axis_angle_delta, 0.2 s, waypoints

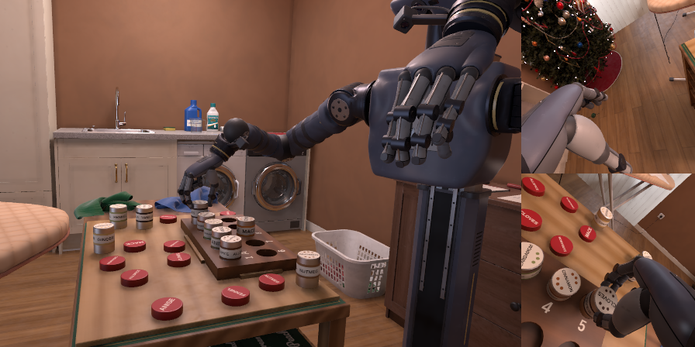R 430 -432 90, 0 0 -100, 96 -29 0, 36, tips 15 20 124, 24 72 126, 6 72 125, -10 42 56, -22 42 51. L 545 225 302, 0 0 -100, -100 0 0, 96, tips 15 12 123, 21 -106 124, 4 -106 125, -13 -107 122, -28 -104 102. Base. Camera 956 428 334, -64 -75 -16, -76 65 4

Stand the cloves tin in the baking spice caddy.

right position: 0.0 0.1 -1.6; rotation: 0.36 -0.93 -0.07 0.8; gripper: 2.1; thumb: 0.4 4.2 -1.7; index: -0.3 -2.4 -0.7; middle: -0.1 -2.2 -0.8; ring: 0.0 0.0 0.0; little: 0.0 0.0 0.0
left position: 0.0 0.0 -0.1
base: 0.0 0.0 0.0
